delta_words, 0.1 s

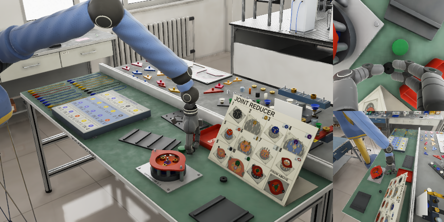R 65 879 1507, 0 100 -1, 25 1 97, 17, tips 0 -22 159, 15 18 159, -15 17 159. Base. Camera 905, -2 41 91, 100 6 0

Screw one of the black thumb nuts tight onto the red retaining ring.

R left 3 up 39 near 1 ccw 4 close 15t500505498i500497500m500497500 B500500500
